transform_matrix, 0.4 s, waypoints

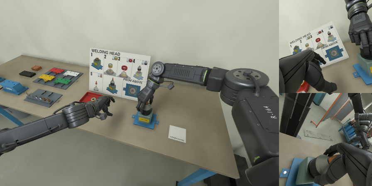R 502 -80 124, 0 0 -100, -60 80 0, 58, tips 13 4 104, 20 74 105, 5 74 105, -8 34 55, -18 33 50. L 501 91 143, 20 -37 -91, -95 16 -27, 39, tips 13 -4 104, 13 -75 105, 6 -36 62, -8 -34 56, -18 -33 50. Base. Head -6 45. Camera 136 -7 602, 70 -7 -71, -11 -99 0
right matrix: -0.802 -0.597 -0.001 0.502 -0.597 0.802 0.004 -0.080 -0.002 0.004 -1.000 0.124; gripper: 0.058; thumb: 0.013 0.004 0.104; index: 0.020 0.074 0.105; middle: 0.005 0.074 0.105; ring: -0.008 0.034 0.055; little: -0.018 0.033 0.050
left matrix: -0.247 -0.948 0.202 0.501 -0.917 0.161 -0.365 0.091 0.314 -0.275 -0.909 0.143; gripper: 0.039; thumb: 0.013 -0.004 0.104; index: 0.013 -0.075 0.105; middle: 0.006 -0.036 0.062; ring: -0.008 -0.034 0.056; little: -0.018 -0.033 0.050
base: 0.000 0.000 0.000
head: -0.105 0.787

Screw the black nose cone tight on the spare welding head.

right matrix: -0.757 -0.653 0.001 0.502 -0.653 0.757 0.000 -0.081 -0.001 -0.001 -1.000 0.124; thumb: 0.012 0.003 0.104; middle: 0.005 0.075 0.105; ring: -0.008 0.034 0.054; little: -0.018 0.033 0.049
left matrix: -0.245 -0.949 0.199 0.501 -0.917 0.161 -0.364 0.090 0.313 -0.272 -0.910 0.143; thumb: 0.012 -0.003 0.104; ring: -0.008 -0.034 0.055; little: -0.018 -0.033 0.049
base: 0.001 0.000 0.000
